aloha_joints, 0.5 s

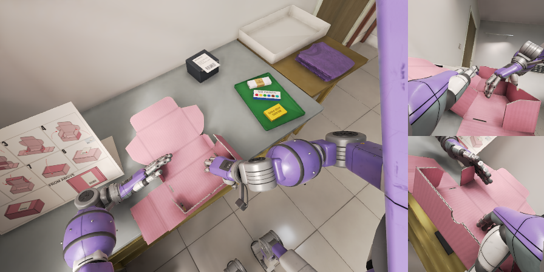R joints 59 33 -66 130 13 -87 53, 387 -25 817, 0 -4 -100, 93 36 -2, 96, tips 16 -9 123, 21 106 124, 4 106 125, -12 106 121. L joints 72 35 -54 45 137 -90 -65, 468 154 831, -54 -63 -56, -46 78 -43, 29, tips 56 -104 74, 27 -143 96, 5 -153 102, -18 -145 97. Torso joints 417. Base. Camera 243 101 1453, 44 -24 -87, -56 -83 -6
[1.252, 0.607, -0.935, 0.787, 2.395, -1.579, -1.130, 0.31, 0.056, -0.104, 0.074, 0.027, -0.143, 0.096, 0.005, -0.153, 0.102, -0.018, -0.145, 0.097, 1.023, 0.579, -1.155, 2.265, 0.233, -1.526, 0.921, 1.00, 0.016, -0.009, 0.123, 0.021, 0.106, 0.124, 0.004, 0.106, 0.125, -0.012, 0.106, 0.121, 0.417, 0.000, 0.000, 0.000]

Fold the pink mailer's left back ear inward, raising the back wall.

[1.048, 0.797, -0.844, 1.223, 2.378, -1.340, -1.310, 0.31, 0.056, -0.104, 0.074, 0.027, -0.144, 0.096, 0.004, -0.153, 0.102, -0.017, -0.144, 0.098, 1.025, 0.572, -1.156, 2.223, 0.289, -1.536, 0.906, 0.88, 0.015, -0.008, 0.123, 0.021, 0.106, 0.124, 0.005, 0.089, 0.129, -0.012, 0.107, 0.121, 0.417, 0.000, 0.000, 0.000]
